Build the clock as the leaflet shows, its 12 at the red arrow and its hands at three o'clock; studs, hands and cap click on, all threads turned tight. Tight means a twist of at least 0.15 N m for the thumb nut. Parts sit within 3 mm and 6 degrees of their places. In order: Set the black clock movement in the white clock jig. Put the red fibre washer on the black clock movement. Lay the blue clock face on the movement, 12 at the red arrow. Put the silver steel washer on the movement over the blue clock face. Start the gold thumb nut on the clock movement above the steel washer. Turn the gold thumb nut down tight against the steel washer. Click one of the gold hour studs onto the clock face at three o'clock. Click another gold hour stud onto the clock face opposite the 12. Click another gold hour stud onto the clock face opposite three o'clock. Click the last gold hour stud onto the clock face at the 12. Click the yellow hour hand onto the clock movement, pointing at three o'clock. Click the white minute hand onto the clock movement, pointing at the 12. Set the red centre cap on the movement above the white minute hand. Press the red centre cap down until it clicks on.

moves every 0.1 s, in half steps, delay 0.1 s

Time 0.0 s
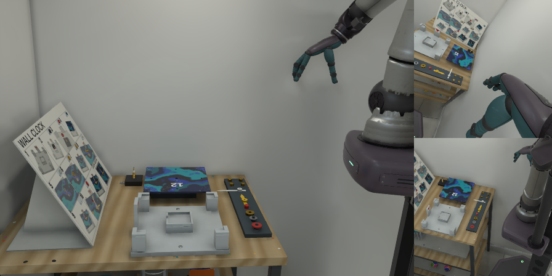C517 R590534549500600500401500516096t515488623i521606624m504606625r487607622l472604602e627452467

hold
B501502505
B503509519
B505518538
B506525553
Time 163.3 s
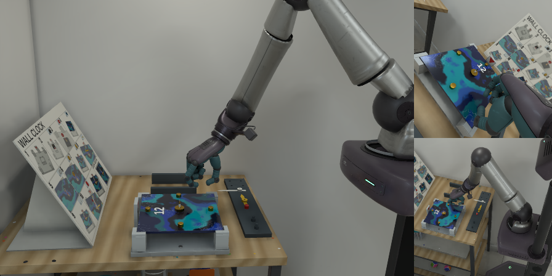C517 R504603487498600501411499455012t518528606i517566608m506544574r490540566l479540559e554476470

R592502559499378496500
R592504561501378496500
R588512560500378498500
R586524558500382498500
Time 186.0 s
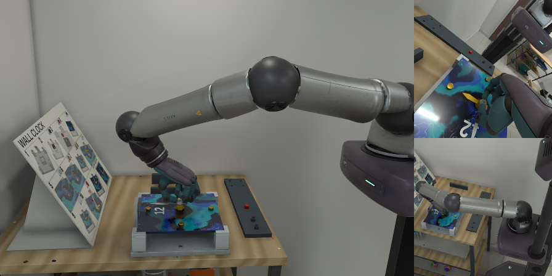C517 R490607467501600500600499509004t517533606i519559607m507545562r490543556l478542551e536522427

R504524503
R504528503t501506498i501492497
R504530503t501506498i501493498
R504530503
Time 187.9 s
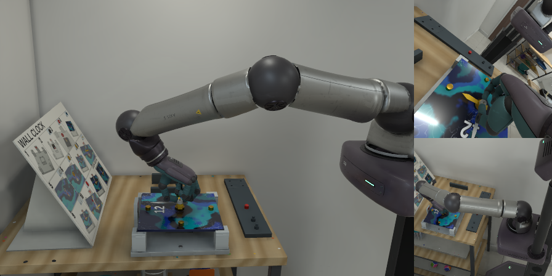C517 R491606467501600500600499508004t517533607i518558608m507545562r490543556l478542550e536522427

Rt500499500i500501500
Rt500496501i500504500
R502486502t500494501i499507500m500500501
R509470506t500493500i499507500m500499505r500498503l500499501
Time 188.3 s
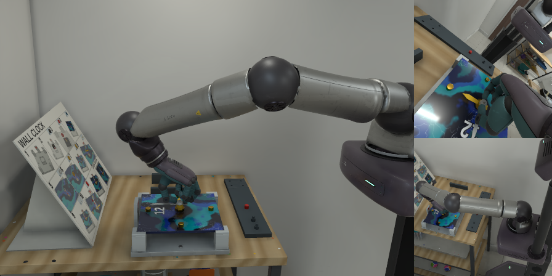C517 R490607467501600500600499508006t517532607i518559608m507545562r490543556l478542550e536522427

R544462527500502500500t500498499m500498507r500498506l501498505
R587466554m500498508r500499505l500498504
R624478576500504500500i500500499m500500506r500500503l501499506
R639486584500504500500t500501500m500501504r500500502l500499504
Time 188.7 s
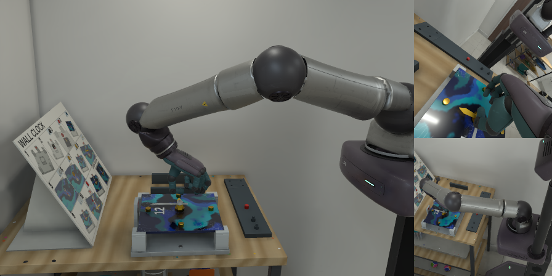C517 R498602472500600500600500507013t517527607i517566608m507543570r490541561l478540555e538517425

R646494588500506500500m500501503r500500502l501499504
R644502587r500500502l500500502
R639520584500504500500r500500502
R626544576500504498500r500500502l500500501
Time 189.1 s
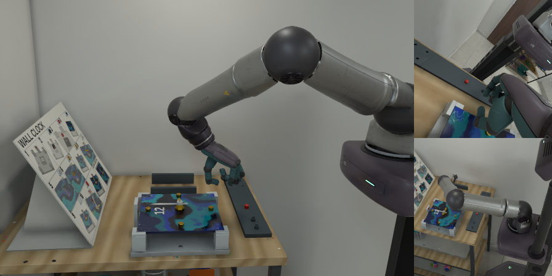C517 R518601484500600500600500505012t517528607i517566607m507544574r490541563l479539559e542508422

R596572558
R563590538
R533576519r500499501
R515548510
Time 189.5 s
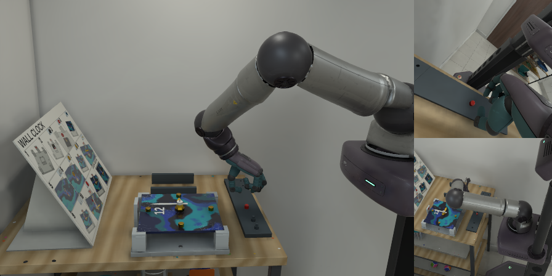C517 R536613495501600500600499503012t517528607i517566607m507544574r490541565l478539560e540511425

hold
hold
hold
hold
R502512502t500501499
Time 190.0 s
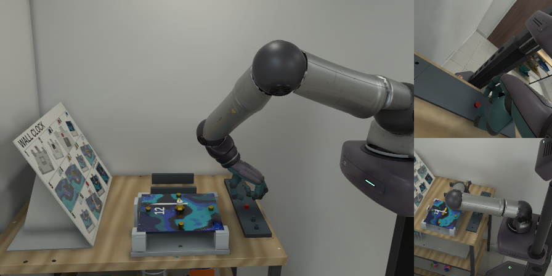C517 R537617496501600500600499503012t517528607i517566607m507544574r490540566l478539560e538515426

R502524502t500503499i500497499m500500499r500500499l501500499
R502530502t500501500i500499500m499500500r500501500l501500500
R502528502500500502500t500503499i500497499m500500499r500500499l500500499
R502522502t500499501i500501501m500500501r500500501l500500501
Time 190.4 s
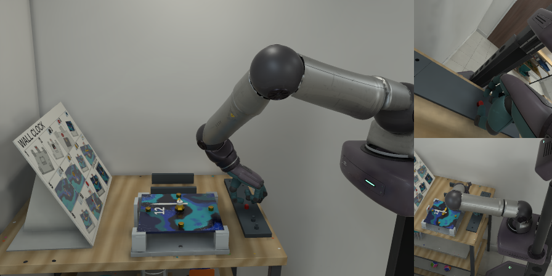C517 R537620496501600500600499503010t517530606i518564607m506544574r490540566l479539559e537517427

R502516500
Ri500501501
Rt500499500
hold
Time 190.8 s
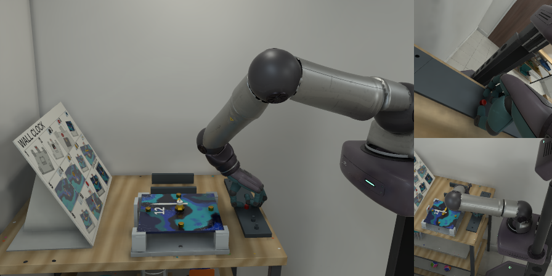C517 R537623496500600500600500503010t517529607i518565608m506544574r490540566l479539560e537518427

hold
R502496500
R500494500
R500496500
R502502500
hold
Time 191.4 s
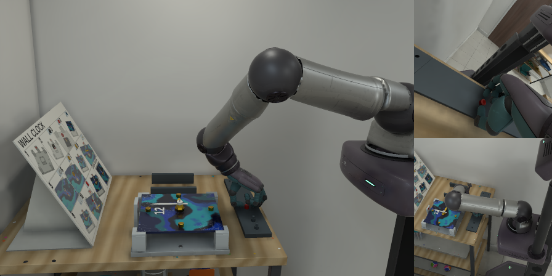C517 R537622496500600500600500503011t517529606i518565608m506544574r490540566l479539560e537518427

hold
hold
hold
Rt500505500i500495500
hold
